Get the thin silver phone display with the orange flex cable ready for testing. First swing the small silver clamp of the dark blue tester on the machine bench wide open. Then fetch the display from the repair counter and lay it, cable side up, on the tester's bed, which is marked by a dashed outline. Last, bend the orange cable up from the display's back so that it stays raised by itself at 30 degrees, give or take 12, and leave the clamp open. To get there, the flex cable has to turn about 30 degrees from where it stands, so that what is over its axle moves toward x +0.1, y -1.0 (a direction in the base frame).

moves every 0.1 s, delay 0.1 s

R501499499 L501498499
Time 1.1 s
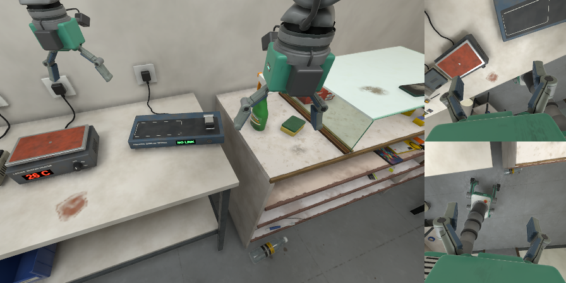C546 R531560313500600500600500499116e596469271 L419564363500600500600500499116e427476285 E500545

B500500506
B501500520
B501501539
B502502554
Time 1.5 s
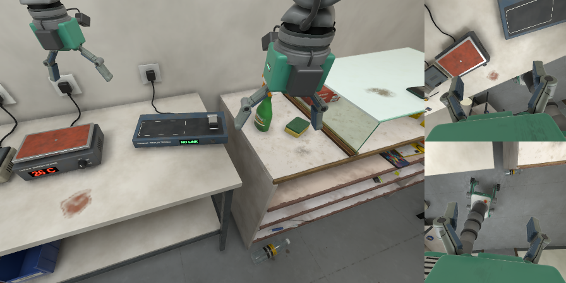C546 R531560313500600500600500499116e596469270 L419564364500600500600500499116e427476286 E500545

B502502561
B502501560
B501501552
R500498498 B501501537
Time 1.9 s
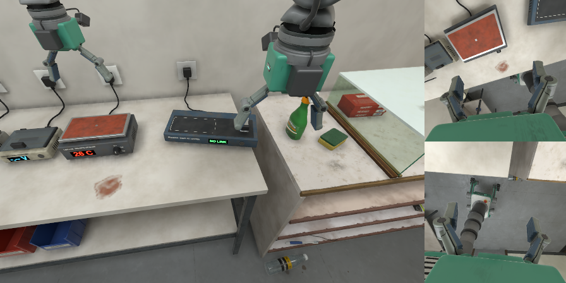C546 R531560313500600500600500499116e597469269 L419564363500600500600500499116e428476286 E500545

L502498498
hold
hold
hold
